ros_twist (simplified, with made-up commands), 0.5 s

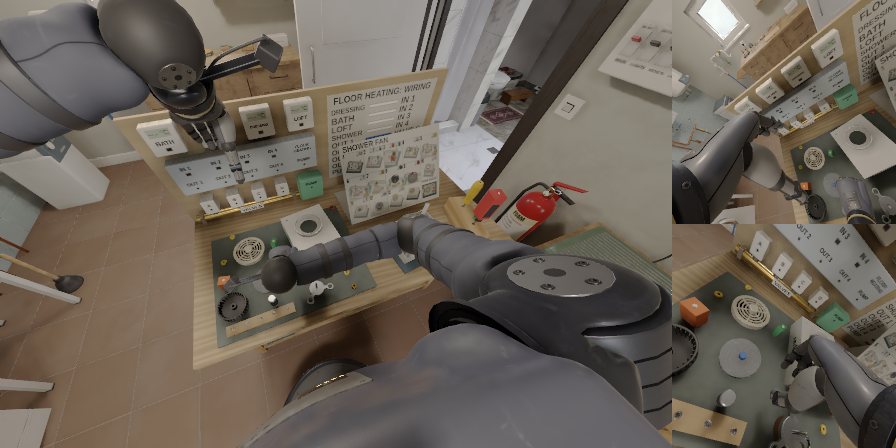R 445 -27 101, 0 -1 -100, 98 -19 1, 21, tips 15 21 124, 15 72 126, 6 43 74, -10 40 66, -22 39 59. L 514 -21 460, 0 0 -100, -100 0 0, 96, tips 15 12 123, 21 -106 124, 4 -106 125, -13 -107 122, -28 -104 102. Base. Head -27 53. Camera 117 -34 714, 54 -28 -79, -45 -89 0

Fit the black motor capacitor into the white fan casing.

right_twist: {linear: {x: -0.071, y: 0.098, z: -0.010}, angular: {x: 0.00, y: 0.01, z: 0.36}}
right_gripper: {position: 0.021}
right_thumb: {thumb_x: 0.000, thumb_y: 0.000, thumb_z: 0.000}
right_index: {index_x: 0.000, index_y: 0.000, index_z: 0.000}
right_middle: {middle_x: 0.000, middle_y: 0.000, middle_z: 0.000}
right_ring: {ring_x: 0.000, ring_y: 0.000, ring_z: 0.000}
right_little: {little_x: 0.000, little_y: 0.000, little_z: 0.000}
left_twist: {linear: {x: 0.000, y: 0.000, z: 0.000}, angular: {x: 0.00, y: 0.00, z: 0.00}}
left_gripper: {position: 0.096}
left_thumb: {thumb_x: 0.000, thumb_y: 0.000, thumb_z: 0.000}
left_index: {index_x: 0.000, index_y: 0.000, index_z: 0.000}
left_middle: {middle_x: 0.000, middle_y: 0.000, middle_z: 0.000}
left_ring: {ring_x: 0.000, ring_y: 0.000, ring_z: 0.000}
left_little: {little_x: 0.000, little_y: 0.000, little_z: 0.000}
cmd_vel: {linear: {x: 0.000, y: 0.000}, angular: {z: 0.000}}
head: {pan: 0.00, tilt: 0.00}
